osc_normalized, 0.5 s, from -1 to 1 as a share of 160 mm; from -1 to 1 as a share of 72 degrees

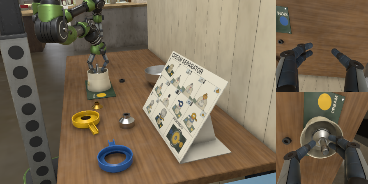R 272 -21 113, -12 -1 -99, -99 -5 12, 33, tips 0 -25 145, 12 25 147, -12 25 146. L 401 321 232, 0 0 -100, 19 98 0, 50, tips 0 34 145, 12 -32 147, -12 -32 147. Base. Camera -115 -1362 545, 39 84 -39, 90 -44 -4

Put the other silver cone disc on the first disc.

[0.050, -0.050, 0.391, 0.001, 0.000, -0.021, 0.42, 0.000, -0.022, 0.001, 0.000, 0.014, 0.000, 0.000, 0.017, 0.001, 0.000, 0.000, 0.000, 0.000, 0.000, 0.000, 0.21, 0.000, 0.000, 0.000, 0.000, 0.000, 0.000, 0.000, 0.000, 0.000, 0.000, 0.000, 0.000]
